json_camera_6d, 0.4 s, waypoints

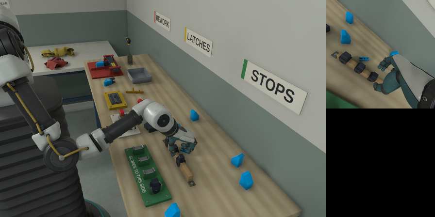R 68 162 941, -3 85 53, 91 -20 36, 45, tips 15 17 124, 24 77 125, 6 77 125, -10 40 66, -21 40 59. Base. Camera 710, 2 -85 -52
{"arm": {"position": [0.068, 0.162, 0.941], "rotation": [-0.413, -0.491, 0.767, 0.910, -0.198, 0.364], "gripper": 0.045, "thumb": [0.015, 0.017, 0.124], "index": [0.024, 0.077, 0.125], "middle": [0.006, 0.077, 0.125], "ring": [-0.010, 0.040, 0.066], "little": [-0.021, 0.040, 0.059]}, "base": [0.000, 0.000, 0.000]}

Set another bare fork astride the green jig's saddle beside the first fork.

{"arm": {"position": [0.072, 0.162, 0.946], "rotation": [-0.359, -0.495, 0.791, 0.933, -0.170, 0.317], "gripper": 0.045, "thumb": [0.015, 0.017, 0.124], "index": [0.024, 0.076, 0.125], "middle": [0.006, 0.076, 0.125], "ring": [-0.010, 0.040, 0.066], "little": [-0.021, 0.040, 0.059]}, "base": [0.000, 0.000, 0.000]}
